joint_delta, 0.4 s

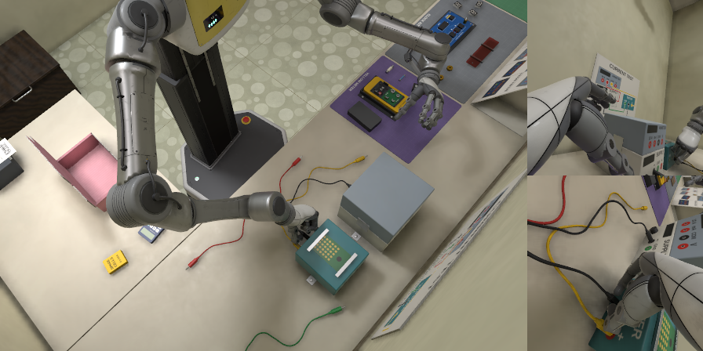R joints 56 62 -108 100 7 -19 25, 579 -285 33, 40 -30 -87, 20 95 -24, 7, tips 17 36 122, 18 70 124, 7 49 68, -11 47 60. L joints 27 19 5 61 117 -76 -50, 652 156 166, -10 -95 -30, -68 29 -67, 104, tips 9 10 133, 25 -112 135, 6 -113 135, -11 -113 131. Torso joints 864. Camera 757 -590 1234, -30 30 -91, 81 59 -7

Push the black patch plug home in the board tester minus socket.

R452505546502429486493501t500498500i500499500m500499511r500497510 L499500500502500501501500t500500500m500500500
